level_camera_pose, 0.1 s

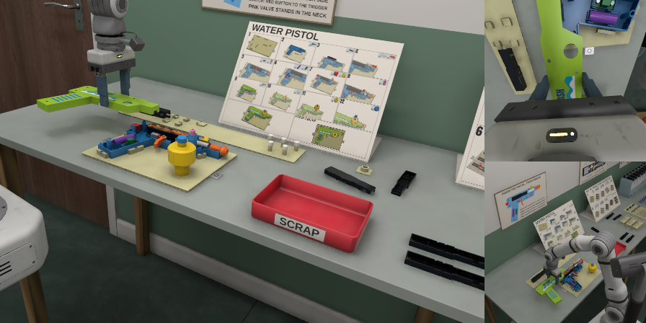R -294 319 958, 1 100 -1, -46 0 -89, 61. Base. Camera 397, 3 44 90, 100 -8 0
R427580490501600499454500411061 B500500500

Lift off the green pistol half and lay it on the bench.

R415582496500600500454500411050
